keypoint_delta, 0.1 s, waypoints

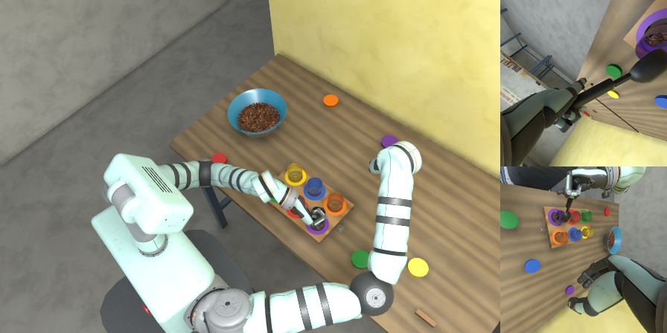R 248 964 576, 60 77 24, -74 41 53, 26, tips 13 20 104, 17 59 105, 4 59 105. L 87 1080 529, 96 20 21, -11 -42 90, 0, tips 55 -81 66, 19 -34 51, 4 -36 46. Base. Camera 1292, -11 83 54, 99 13 0

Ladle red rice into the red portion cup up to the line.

R500500500497503503504499499t500500500i500500500m500500500 L488478531501496504501497504t500500501i500498497m500496499 B500500500
